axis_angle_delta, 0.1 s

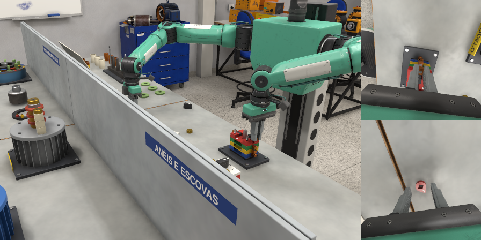R 633 -438 32, 0 1 -100, 24 97 1, 43. L 560 198 104, 1 0 -100, 98 -18 1, 11. Base. Camera 1447 793 622, -61 -68 -40, -74 67 1

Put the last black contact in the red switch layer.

right position: 0.0 0.0 -1.2; rotation: -0.34 -0.87 0.37 0.1
left position: 0.0 0.1 -1.3; rotation: 0.12 0.14 -0.98 0.5; gripper: 0.0
base: 0.0 0.0 0.0
